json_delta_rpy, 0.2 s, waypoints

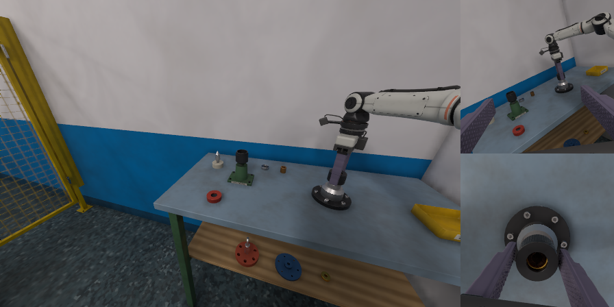R 483 -552 95, 0 0 -100, 42 -91 0, 63. L 325 167 309, 37 -93 -7, -92 -36 -14, 128. Camera 157 -30 399, 87 -30 -40, -33 -95 0

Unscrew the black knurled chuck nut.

{"right": {"position": {"x": -0.2, "y": 0.0, "z": 0.1}, "rotation": {"roll": -0.1, "pitch": -0.1, "yaw": 45.5}, "grip": 0.18}, "left": {"position": {"x": 0.0, "y": -0.1, "z": 0.0}}}
